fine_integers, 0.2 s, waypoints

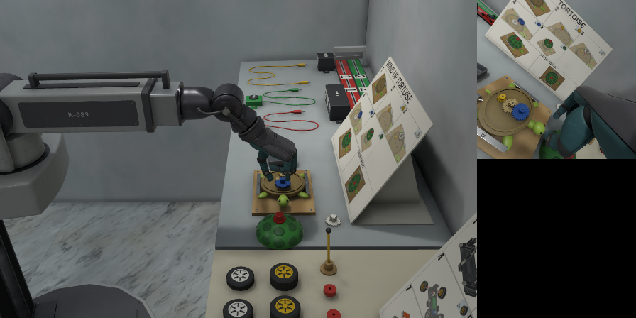R 667 -122 103, 0 0 -100, 98 -22 0, 10, tips 15 27 122, 15 67 123, 6 37 86, -9 32 78, -18 32 70. Base. Camera 442 -1079 744, 11 85 -51, 99 -16 -5
66685,-12198,10326,-24509,-19642,83,1024,1515,2663,12161,1504,6716,12282,640,3658,8610,-878,3172,7788,-1836,3189,7010,0,0,0

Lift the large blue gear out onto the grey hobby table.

67809,-7990,10146,-24468,-19639,21,1007,1502,2726,12186,1500,6838,12283,664,3657,8708,-883,3169,7750,-1784,3251,7029,0,-3,0
